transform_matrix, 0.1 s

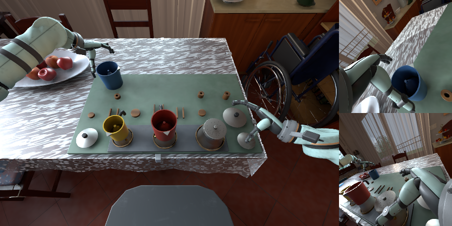R 370 -216 916, -5 94 -34, 100 7 4, 81, tips 13 -27 94, 18 105 94, 4 106 95. L 656 278 908, -3 -13 -99, -92 39 -2, 81, tips 13 25 95, 18 -103 95, 4 -103 97. Head 0 49. Camera 153 0 1319, 52 0 -85, 0 -100 0
right matrix: -0.060 0.997 -0.049 0.370 0.339 0.067 0.939 -0.216 0.939 0.040 -0.342 0.916; gripper: 0.081; thumb: 0.013 -0.027 0.094; index: 0.018 0.105 0.094; middle: 0.004 0.106 0.095
left matrix: -0.386 -0.922 -0.028 0.656 -0.913 0.386 -0.128 0.278 0.129 -0.023 -0.991 0.908; gripper: 0.081; thumb: 0.013 0.025 0.095; index: 0.018 -0.103 0.095; middle: 0.004 -0.103 0.097
head: 0.001 0.856

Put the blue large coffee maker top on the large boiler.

right matrix: -0.023 1.000 -0.021 0.370 0.266 0.026 0.964 -0.229 0.964 0.016 -0.266 0.866; gripper: 0.080; index: 0.018 0.106 0.094
left matrix: -0.412 -0.911 -0.006 0.661 -0.911 0.412 -0.015 0.275 0.016 -0.001 -1.000 0.905; index: 0.018 -0.104 0.095
